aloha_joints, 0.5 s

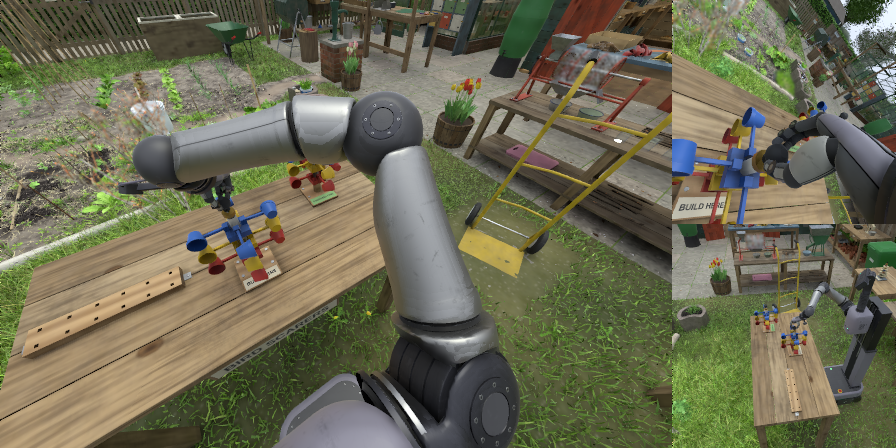R joints 129 17 59 90 -91 -76 99, 560 -24 292, 5 3 -100, 85 -52 2, 20, tips 13 23 103, 20 54 105, 5 56 104, -8 36 47. Torso joints 758. Base. Head -33 50. Camera 110 -43 647, 54 -35 -76, -54 -84 0
[2.260, 0.302, 1.029, 1.564, -1.583, -1.334, 1.729, 0.24, 0.013, 0.023, 0.103, 0.020, 0.054, 0.105, 0.005, 0.056, 0.104, -0.008, 0.036, 0.047, 0.758, 0.000, 0.000, 0.000, -0.576, 0.871]

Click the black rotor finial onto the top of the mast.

[2.271, 0.298, 1.031, 1.547, -1.550, -1.350, 1.695, 0.06, 0.016, 0.055, 0.090, 0.018, 0.037, 0.098, 0.005, 0.040, 0.098, -0.008, 0.036, 0.047, 0.757, 0.000, 0.000, 0.000, -0.573, 0.871]
